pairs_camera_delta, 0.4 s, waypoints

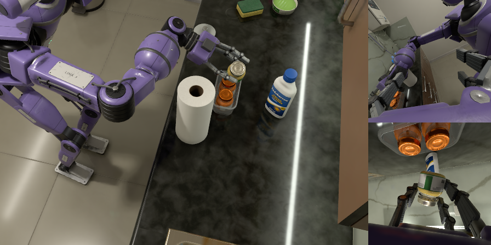R 174 -179 1348, 84 50 20, 47 -87 18, 59. L -175 -483 1332, -26 93 -26, -94 -18 31, 128. Camera 1242, 4 -51 -86

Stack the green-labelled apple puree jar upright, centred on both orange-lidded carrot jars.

R: position x=-15 y=+11 z=+26 rotation rx=-15.4 ry=-2.8 rz=-4.4 grip=-12 | L: position x=+0 y=+0 z=+0
